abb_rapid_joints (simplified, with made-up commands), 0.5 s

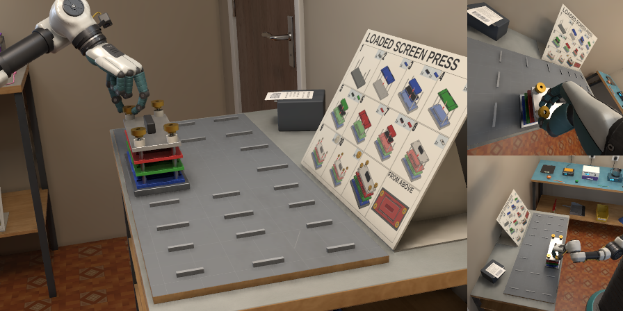R joints 35 -8 74 -40 -92 61, 571 -264 992, 0 0 -100, 43 -90 0, 18, tips 12 30 123, 24 62 125, 6 65 125, -9 40 57, -21 40 52. Torso joints 442. Base. Camera -192 -1424 1327, 64 70 -32, 73 -68 -7
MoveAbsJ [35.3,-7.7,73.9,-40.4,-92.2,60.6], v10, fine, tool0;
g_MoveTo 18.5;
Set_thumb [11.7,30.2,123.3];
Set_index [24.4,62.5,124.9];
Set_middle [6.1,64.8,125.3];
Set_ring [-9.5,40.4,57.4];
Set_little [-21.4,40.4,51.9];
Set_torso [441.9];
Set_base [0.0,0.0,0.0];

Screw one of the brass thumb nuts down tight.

MoveAbsJ [39.5,-8.3,65.8,-44.1,-98.1,75.3], v80, fine, tool0;
g_MoveTo 2.0;
Set_thumb [20.1,58.4,111.9];
Set_index [21.4,48.3,119.9];
Set_middle [5.0,48.1,118.5];
Set_ring [-9.9,42.4,55.9];
Set_little [-21.3,41.2,51.2];
Set_base [0.2,0.0,0.0];
